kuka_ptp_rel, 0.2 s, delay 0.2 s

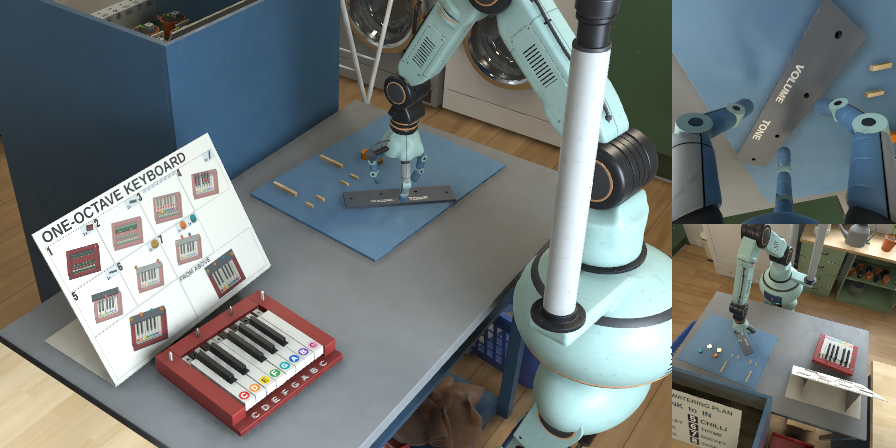R joints 2 37 109 -5 26 40, 485 -27 51, 6 -4 -100, 80 -60 7, 77, tips 0 -47 146, 41 23 146, -40 23 147. Torso joints 320. Base. Camera -576 1259 1140, 57 -58 -59, -71 -70 1

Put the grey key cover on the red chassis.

PTP_REL {A1 0.26, A2 0.29, A3 -0.81, A4 4.13, A5 0.59, A6 11.12}
GRIP(78.3)
